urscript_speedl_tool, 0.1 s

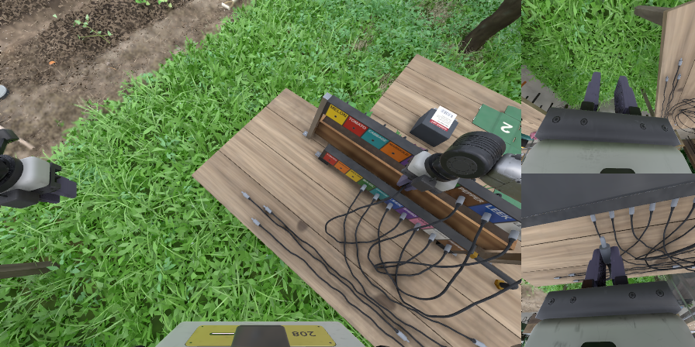R 423 510 171, -1 100 0, 76 1 -65, 12. L -450 407 114, 0 100 0, 94 0 34, 25. Base. Head 0 69. Camera 741, 0 93 36, 100 0 0

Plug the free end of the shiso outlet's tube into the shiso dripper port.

speedl(in_tool([0.072, 0.002, 0.037, 0.00, 0.00, 0.00]), a=5) # right
rq_move(254) # right
speedl(in_tool([0.000, 0.000, 0.000, 0.00, 0.00, 0.00]), a=5) # left
rq_move(187) # left
set_base([0.000, 0.000, 0.00])
set_head([0.00, 0.00])
